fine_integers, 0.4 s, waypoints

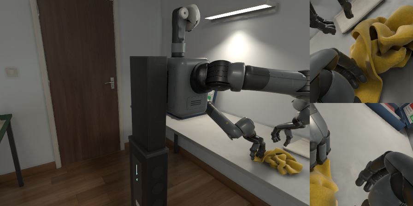R 598 -241 94, 0 0 -100, 9 100 0, 36, tips 17 20 124, 26 73 125, 6 73 124, -15 74 121. L 456 -200 23, 0 0 -100, -100 4 0, 35, tips 17 -21 123, 26 -73 125, 6 -73 125, -15 -74 121. Base. Camera -462 -699 561, 47 84 -26, 87 -49 0
59798,-24147,9361,-1491,-31348,-46,3585,1671,2039,12360,2586,7256,12467,560,7291,12419,-1496,7355,12107,45619,-19971,2297,21751,-22655,46,3525,1696,-2096,12334,2587,-7261,12458,560,-7282,12456,-1496,-7353,12082,0,0,0

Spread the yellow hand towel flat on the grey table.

59804,-24154,9351,-1491,-31347,-48,3585,1664,2064,12359,2599,7312,12518,560,7328,12394,-1498,7283,12102,45663,-19981,1913,21753,-22656,40,3590,1701,-2070,12338,2624,-7257,12469,560,-7300,12461,-1522,-7339,12083,12,0,3
